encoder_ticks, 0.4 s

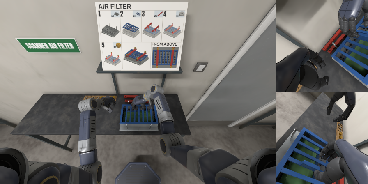R joints -19 34 13 61 28 -85 -76, 519 -3 129, 0 0 -100, 12 99 0, 39, tips 15 20 124, 21 74 125, 4 74 125, -12 73 122, -27 76 109. L joints -2 10 11 100 18 -74 -29, 501 194 172, 6 -3 -100, -94 35 -7, 26, tips 15 -27 124, 21 -67 125, 4 -68 125, -12 -68 122, -27 -70 109. Torso joints 791. Base. Head 0 49. Camera 112 1 789, 66 0 -75, 0 -100 0
1831,2439,2194,2745,2371,1077,1189,39,15,20,124,21,74,125,4,74,125,-12,73,122,-27,76,109,2028,2162,2173,3185,2254,1207,1714,26,15,-27,124,21,-67,125,4,-68,125,-12,-68,122,-27,-70,109,791,0,0,2048,2049,2602

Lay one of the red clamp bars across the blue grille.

1828,2441,2198,2748,2366,1089,1214,38,15,20,124,21,73,125,4,74,125,-12,73,122,-27,76,110,2028,2162,2173,3185,2254,1207,1714,26,15,-27,124,21,-67,125,4,-68,125,-12,-68,122,-27,-70,109,791,0,0,2048,2048,2602
